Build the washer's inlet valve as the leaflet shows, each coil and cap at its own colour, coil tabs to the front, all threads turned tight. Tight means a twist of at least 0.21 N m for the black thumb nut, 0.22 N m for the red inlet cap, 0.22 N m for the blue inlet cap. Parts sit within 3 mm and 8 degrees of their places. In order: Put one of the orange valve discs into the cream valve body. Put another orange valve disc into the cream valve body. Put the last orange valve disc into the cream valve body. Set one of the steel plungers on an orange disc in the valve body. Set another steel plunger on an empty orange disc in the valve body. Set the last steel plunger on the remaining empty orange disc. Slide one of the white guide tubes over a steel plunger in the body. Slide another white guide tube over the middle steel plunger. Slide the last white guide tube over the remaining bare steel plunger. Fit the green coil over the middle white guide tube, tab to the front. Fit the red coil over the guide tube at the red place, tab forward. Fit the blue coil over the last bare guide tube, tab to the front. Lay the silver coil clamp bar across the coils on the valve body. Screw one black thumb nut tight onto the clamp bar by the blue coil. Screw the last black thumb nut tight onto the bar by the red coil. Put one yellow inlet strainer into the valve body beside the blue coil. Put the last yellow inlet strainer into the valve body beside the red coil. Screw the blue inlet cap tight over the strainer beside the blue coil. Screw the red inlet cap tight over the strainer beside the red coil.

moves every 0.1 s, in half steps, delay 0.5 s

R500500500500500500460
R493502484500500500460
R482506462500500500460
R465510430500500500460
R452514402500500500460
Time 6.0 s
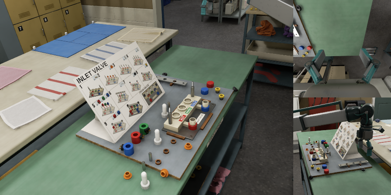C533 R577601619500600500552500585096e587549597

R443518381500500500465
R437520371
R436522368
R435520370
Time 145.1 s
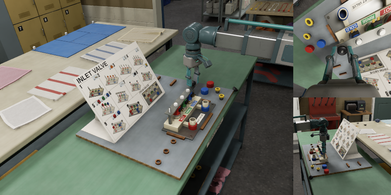C533 R539644500500600500412500452028e560589487

R500500500500658500500
R500502500500660500500
R500502500500660500500
R500502500500660500500
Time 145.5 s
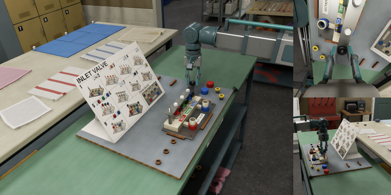C533 R539645500500600500407500536027e561589487

R500502500500658500500
R500502500500658500500
R500502500500658500500
R500502500500660500500
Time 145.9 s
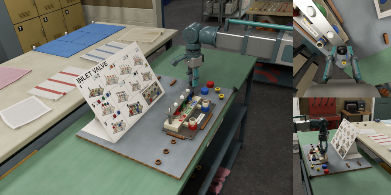C533 R539645500500600500468500595027e560589487

R500502500500660500500
R500504500500660500500
R500504500500658500500
R500504500500658500500
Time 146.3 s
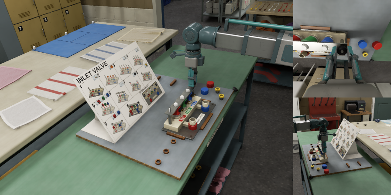C533 R539645500500600500554500584027e560589487

R500504500500658500500
R500504500500660500500
R500504500500660500500
R500504500500660500500
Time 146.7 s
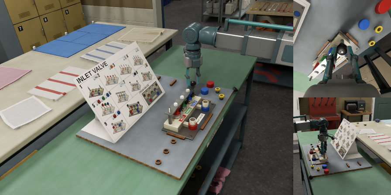C533 R539645500500600500598500522027e560589487

R500504500500658500500
R500504500500650500500
R500504500500610500500
hold
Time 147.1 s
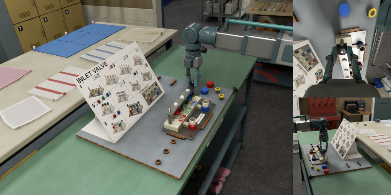C533 R539645500500600500571500430027e560589487

R500504500500524500500
hold
hold
hold
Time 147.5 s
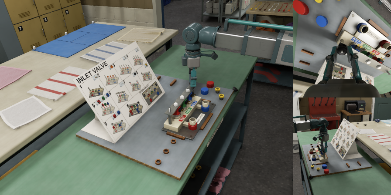C533 R539645500500600500491500400027e560589487

R500504500500498500510
R500502500500490500508
R500502500500450500500
R500500500500402500500
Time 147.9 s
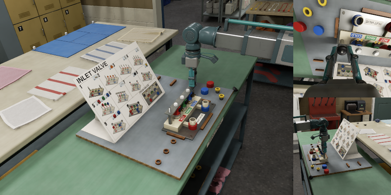C533 R539645500500600500464500407027e560589487

R500498500500364500500
R500498500500348500500
R500500500500344500500
R500500500500342500500
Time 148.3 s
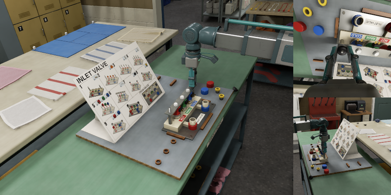C533 R539645500500600500467500406033e560589487

R500500500500342500500
R500500500500342500500
R500500500500342500500
R500500500500340500500
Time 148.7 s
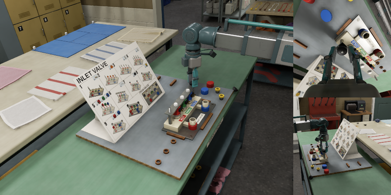C533 R539645500500600500537500407036e560589487

R500500500500340500500
R500500500500340500500
R500500500500342500500
R500500500500342500500
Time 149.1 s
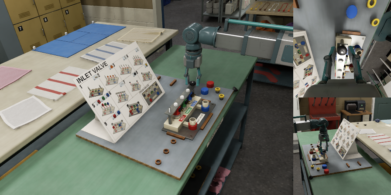C533 R539645500500600500595500470036e560589487

R500500500500342500500
R500500500500342500500
R500500500500342500500
R500500500500340500500
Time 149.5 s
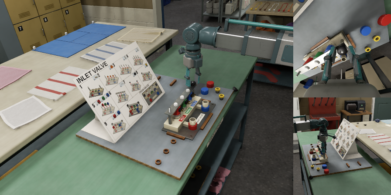C533 R539645500500600500583500555036e560589487

R500500500500340500500
R500500500500340500500
R500500500500342500500
R500500500500342500500
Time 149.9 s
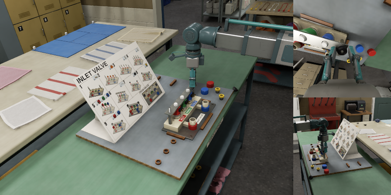C533 R539645500500600500510500600036e561589487

R500500500500342500500
R500500500502342501500
R500500500502342501500
R500500500500346500500
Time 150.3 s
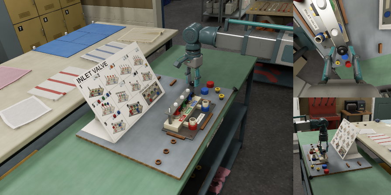C533 R539645500500600500428500570036e560589487

R500500500500374500500
R500500500500414500481
R500500500500466500500
R500500500500512500500
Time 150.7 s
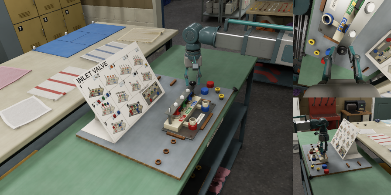C533 R539645500500600500401500489036e560589487

R500500500500568500500
R500500500500612500500
R500500500500642500500
R500500500500654500500
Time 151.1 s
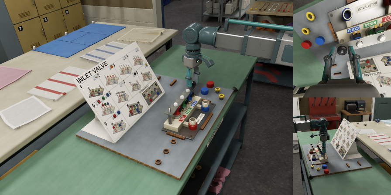C533 R539645500500600500429500430036e560589487

R500500500500658500500
R500500500500658500500
R500500500500658500500
R500500500500658500500
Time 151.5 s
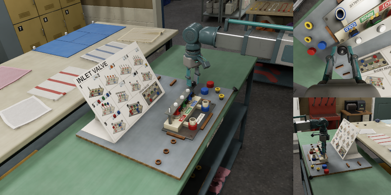C533 R539645500500600500408500461027e560589487

R500500500500660500500
R500500500500660500500
R500502500500660500500
R500502500500658500500
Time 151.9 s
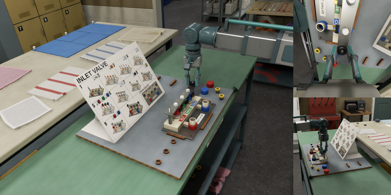C533 R539645500500600500411500546027e560589487

R500502500500658500500
R500502500500658500500
R500502500500658500500
R500502500500660500500
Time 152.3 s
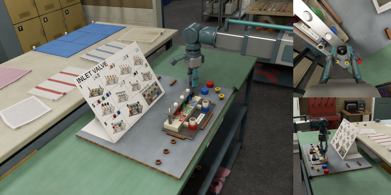C533 R539645500500600500480500598027e560589487

R500502500500660500500
R500502500500660500500
R500504500500658500500
R500504500500658500500
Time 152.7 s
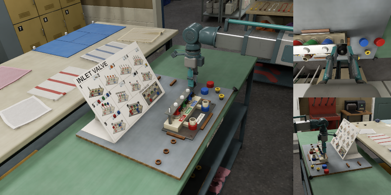C533 R539645500500600500563500578027e560589487

R500504500500658500500
R500504500500660500500
R500504500500660500500
R500504500500660500500
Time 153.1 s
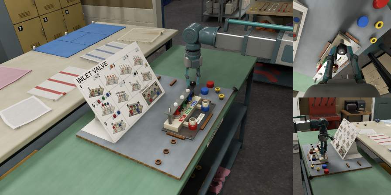C533 R539645500500600500600500500027e560589487

R500504500500658500500
R500504500500650500500
R500504500500610500500
hold
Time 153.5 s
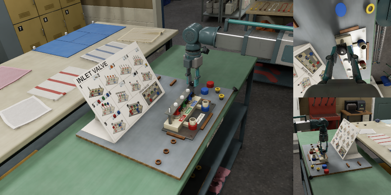C533 R539645500500600500563500422027e560589487

R500504500500524500500
hold
hold
hold
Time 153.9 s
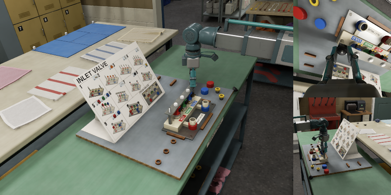C533 R539645500500600500481500402027e560590487

R500502500500498500510
R500502500500492500508
R500502500500454500500
R500500500500412500500
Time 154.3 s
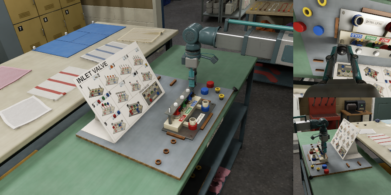C533 R539645500500600500464500407027e560590487

R500498500500378500500
R500498500500362500500
R500500500500358500500
R500500500500356500500
R500500500500356500500
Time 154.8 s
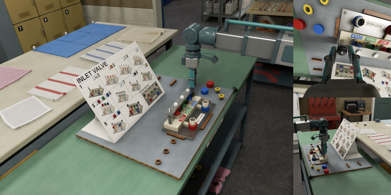C533 R539645500500600500475500403035e560590487

R500500500500356500500
R500500500500356500500
R500500500500356500500
R500500500500358500500
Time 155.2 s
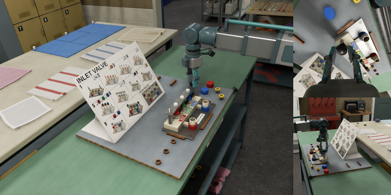C533 R539645500500600500540500408035e560590487

R500500500500362500500
R500500500500386500500
R500500500500420500481
R500500500500468500500
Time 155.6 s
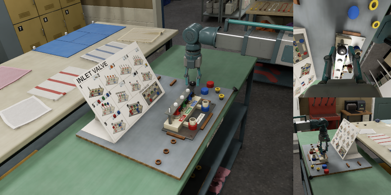C533 R539645500500600500597500475035e560590487

R500500500500512500500
R500500500500564500500
R500500500500602500500
R500500500500628500500
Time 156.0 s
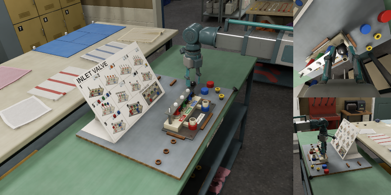C533 R539645500500600500589500545035e560590487

R500500500500638500500
R500500500500642500500
R500500500500644500500
R500502500500644500500
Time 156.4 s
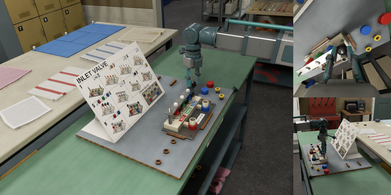C533 R539645500500600500593500537028e561590487

R500502500500644500500
R500504500500644500500
R500504500500646500500
R500504500500646500500
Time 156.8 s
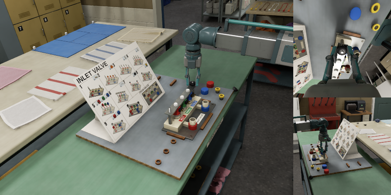C533 R539645500500600500593500462028e560590487

R500502500500638500500
R500502500500602500500
R500502500500558500500
hold
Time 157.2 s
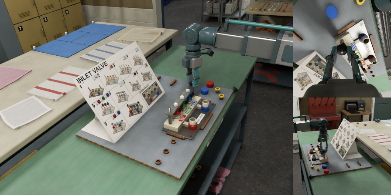C533 R539645500500600500538500407028e560590487

R500500500
hold
hold
R500500500500504500510
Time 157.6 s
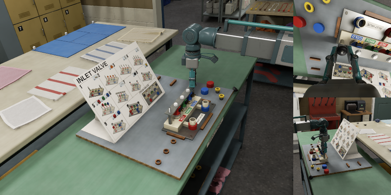C533 R539646500500600500471500404028e560590487

R500500500500504500508
hold
hold
hold
hold
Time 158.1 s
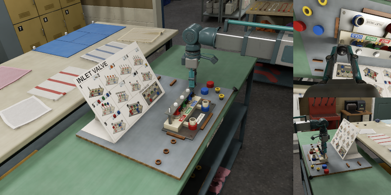C533 R539646500500600500466500406027e560590487

hold
hold
R500476500
R502454501500498500500
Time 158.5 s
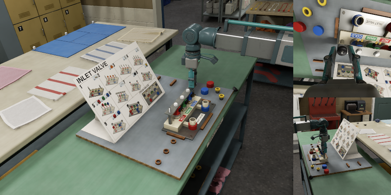C533 R539646500500600500464500407035e560590487

R508434502500496500500
R517434507500492500507
R543450517500488500500
R569476529501482503500
R596508537502478508500
R611532543503474515500
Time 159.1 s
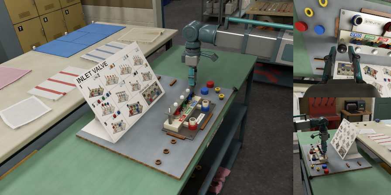C533 R539641500500600500465500406035e560587487

R621546547505474524500
R622552547506474531500
R624554548505474540500
R625556547505474544500
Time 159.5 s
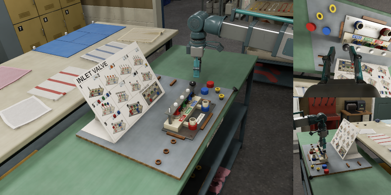C533 R546634503499600500472500404042e565580489

R626556549505474549500
R624554548502474549500
R615554548502478547500
R599554544499482543500
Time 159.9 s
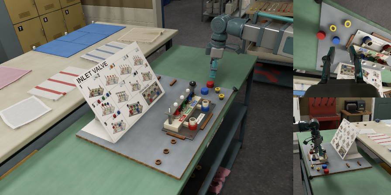C533 R566641511486599501486499401042e589586493

R574558532498488536500
R548562520500494530500
R527556508501498519500
R512544502501500510500
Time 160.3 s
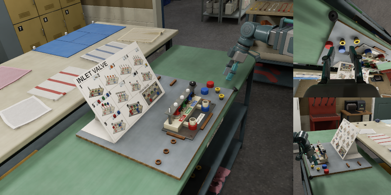C533 R586650518459591499501499400042e619597497

R505526498
hold
hold
R500502500
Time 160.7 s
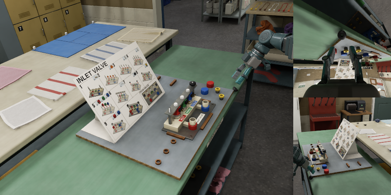C533 R598660523442581495508499400042e639609503

hold
hold
R498518499
R497532496
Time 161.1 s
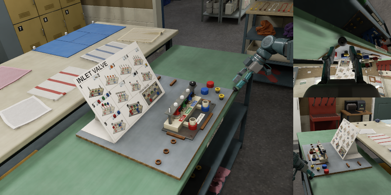C533 R599664523439579495508500400042e642614503

R497538496
R497532498
R498522499
R498512499500500500474
R500508500
hold
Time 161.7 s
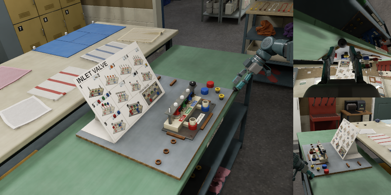C533 R599667523439579495508500400042e642616503

R500504500
hold
hold
hold
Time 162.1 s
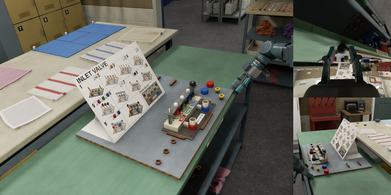C533 R598671523439579495508500400042e641620503

hold
R500478500501498498500
R498452499500492496500
R488432493501476489500
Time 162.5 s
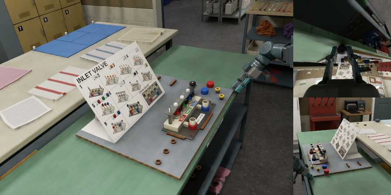C533 R598672523439579495508500400028e641620503

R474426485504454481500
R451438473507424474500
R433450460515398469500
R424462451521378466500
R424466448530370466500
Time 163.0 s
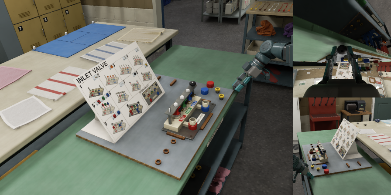C533 R598669523440580495509500400028e641618503

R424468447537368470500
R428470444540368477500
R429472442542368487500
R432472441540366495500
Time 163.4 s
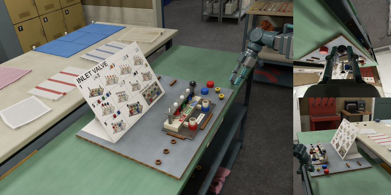C533 R592658519455587480543501410028e628606509

R434472442535366503500
R435472443527366508500
R437474444516366509500
R439474445508366507500
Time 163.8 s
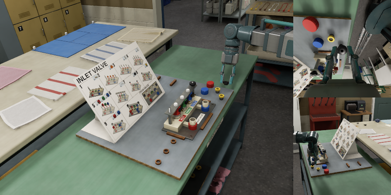C533 R580653511490597477593501463028e601598504

R438474447503366504500
R437474449499364502500
R437474449500364500500
R437474449500364500500
